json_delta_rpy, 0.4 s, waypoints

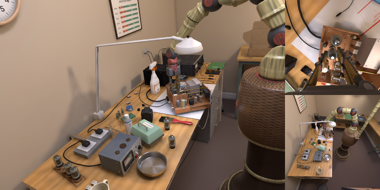R 625 -204 121, 0 -1 -100, -70 -72 1, 36. Base. Camera 232 1076 764, 42 -79 -44, -91 -40 -14

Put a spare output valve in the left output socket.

{"arm": {"position": {"x": 0.8, "y": 0.1, "z": 2.1}, "rotation": {"roll": 0.2, "pitch": -0.4, "yaw": 0.0}, "grip": 0.38}}
